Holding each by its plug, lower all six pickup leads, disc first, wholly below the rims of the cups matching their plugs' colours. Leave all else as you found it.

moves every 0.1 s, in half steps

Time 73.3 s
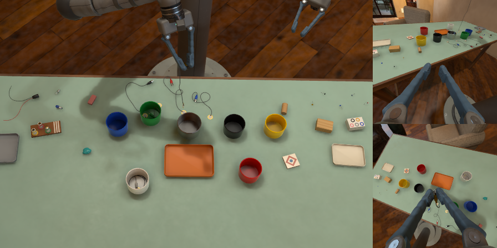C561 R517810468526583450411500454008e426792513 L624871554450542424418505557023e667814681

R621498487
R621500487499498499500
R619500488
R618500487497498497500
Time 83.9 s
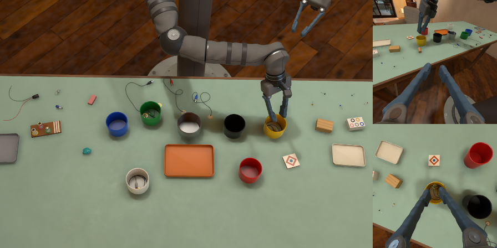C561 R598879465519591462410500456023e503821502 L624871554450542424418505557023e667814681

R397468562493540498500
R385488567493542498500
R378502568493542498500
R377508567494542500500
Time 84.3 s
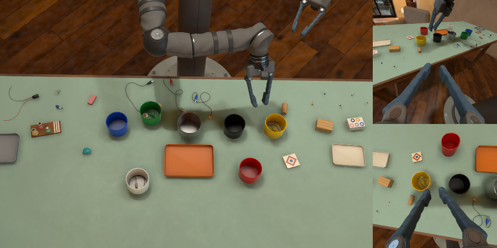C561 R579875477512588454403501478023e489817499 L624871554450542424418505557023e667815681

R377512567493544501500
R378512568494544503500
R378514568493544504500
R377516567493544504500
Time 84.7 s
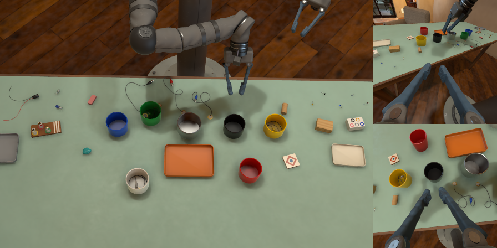C561 R558877489500586449400501503023e479813497 L624871554450542424418505557023e667815681

R377518567493544504500
R377518567493544504500
R376518566493544504500
R376520566494544505500
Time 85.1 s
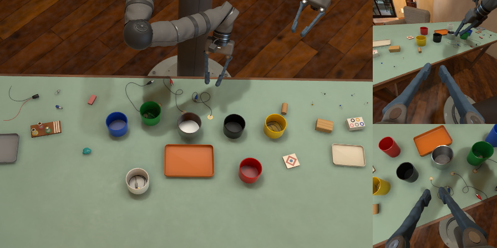C561 R537880500486583446404502527023e475805497 L624871554450542424418505557023e667815681

R374522564493544507500
R373524563493544507500
R373524560493544507500e504474502
R375526556494544508500e497488500
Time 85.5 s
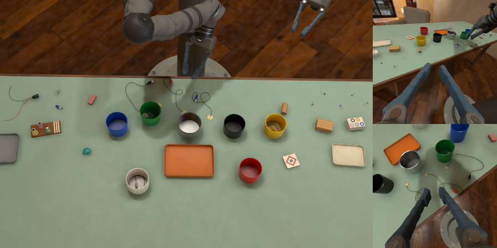C561 R516884511471580448414502550023e476799497 L624871554450542424418505557023e667814681

R386530545495540507500
R401532534495534507500
R424528521497526506500
R446522512498520504500
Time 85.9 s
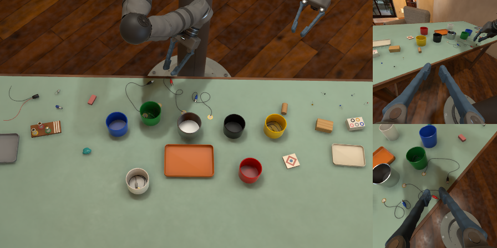C561 R498889518458577452426501567023e473799497 L624871554450542424418505557023e667814681

R470514503
hold
R497502500
hold
hold
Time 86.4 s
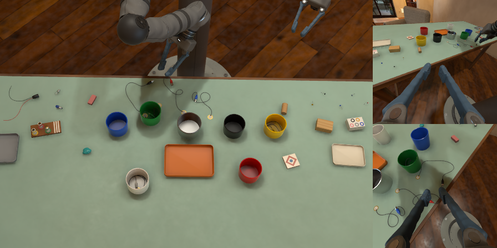C561 R494890519455577455429500571023e471800497 L624871554450542424418505557023e667814681

R484508501
R467520503
R442534502
R431544496e415546513
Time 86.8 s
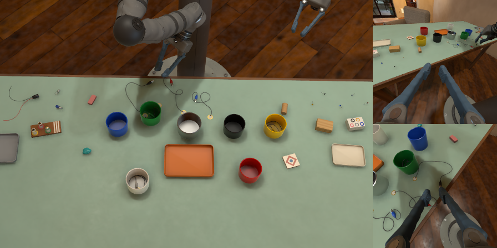C561 R489893519455577455429500571023e467803497 L624871554450542424418505557023e667814681

R435546486e406548519
R450542478e406550524
R467534479e423544525
R477528481e440538523
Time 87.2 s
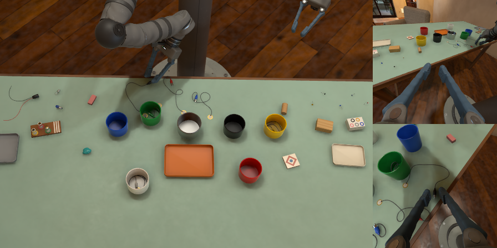C561 R480901516455577455429500571023e451811501 L624871554450542424418505557023e667814681

R485522487e461526517
R492516491e477516510
R496508496
hold
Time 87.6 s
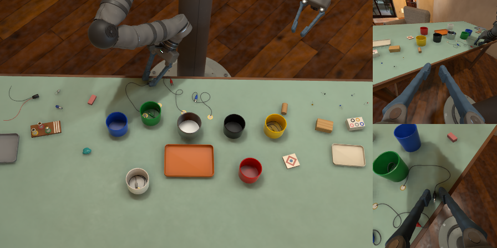C561 R478903514455577455429500571023e446815503 L624871554450542424418505557023e667814681

hold
R497506497500500500490
R497506497499500501490
R497506497499500501490
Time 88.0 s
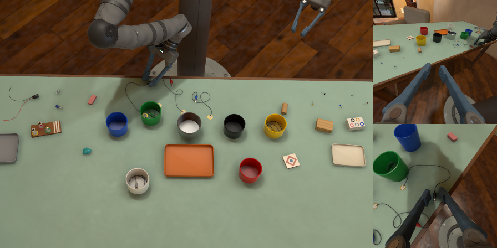C561 R478903514455577455429500571023e446815503 L624871554450542424418505557023e667814681

hold
hold
R497506497500500500492
hold
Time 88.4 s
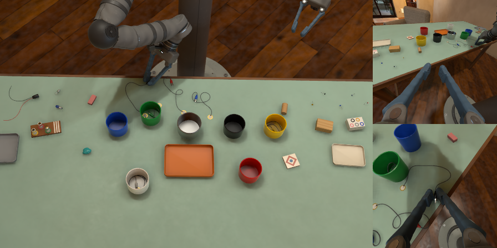C561 R478903514455577455429500571009e446815503 L624871554450542424418505557023e667814681

R499504499
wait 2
R500490494
R508472485
R526440460500494500500
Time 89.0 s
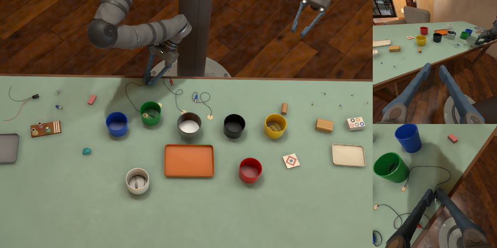C561 R478902513455577455429500571009e445813503 L624871554450542424418505557023e667814681

R542414434500488500500
R553394413501480499500
R555384409501474499500
R550378413500468500500
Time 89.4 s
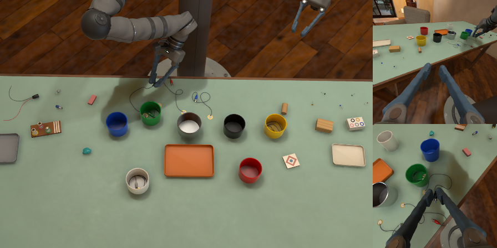C561 R486885500460578451422500563009e441802504 L624871554450542424418505557023e667814681

R543378420500466500500
R534378431500466500500
R529378440500466500500
R522376453500466500500
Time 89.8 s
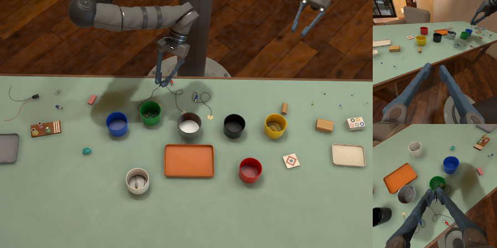C561 R493864488471578445411500546009e432793509 L624871554450542424418505557023e667814681

R519376461500466500500
R514378474500466500500
R511378485500466500500
R512378495500466500500
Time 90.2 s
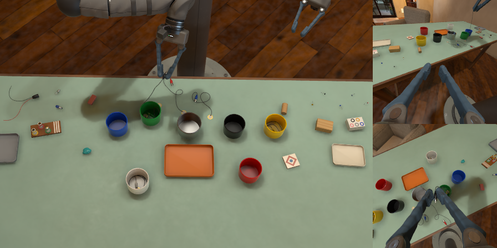C561 R496842482483579440404500527009e423788515 L624871554450542424418505557023e667815681

R515378502500466500500
R524378500501466499500
R534380496501466499500
R544396489503466500500
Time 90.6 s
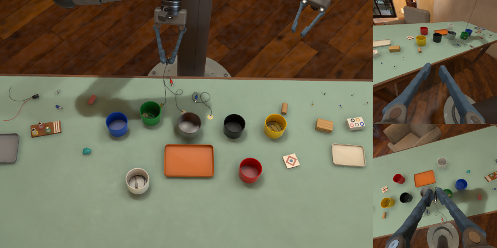C561 R499821482497579439400500506009e419783520 L624871554450542424418505557023e667814681

R553418487501466501500
R564452484501466501500
R573478482500466500500
R586494478500466500500
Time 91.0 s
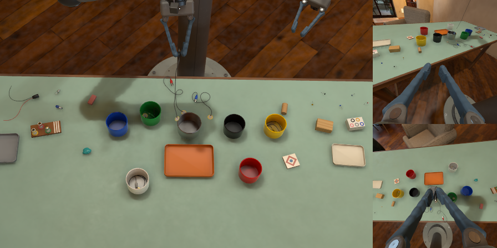C561 R510810479508580441401500486009e424780517 L624871554450542424418505557023e667814681

R594498476500466500500
R600500476501466499500
R600500476501466499500
R600500476501466499500
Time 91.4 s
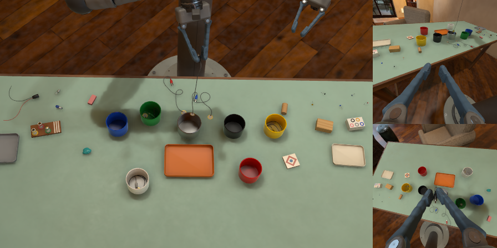C561 R527810475520581444406499466009e434781510 L624871554450542424418505557023e667814681

R599500477500466497500
R593500477500470497500
R586502478499476499500
R577502481500482500500
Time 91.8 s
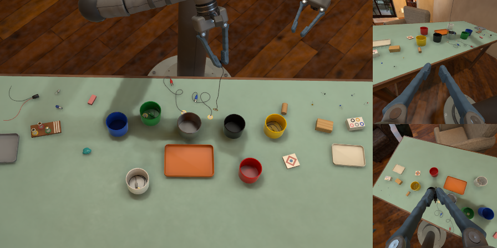C561 R543810471529581450414500450009e445783505 L624871554450542424418505557023e667814681

R567500484499486499500
R556498487
R544500489
R536500492
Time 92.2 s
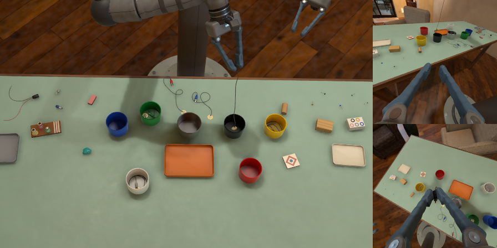C561 R553810468533581451417500444009e453784502 L624871554450542424418505557023e667814681

R527500494
R516500496500500500500
hold
hold
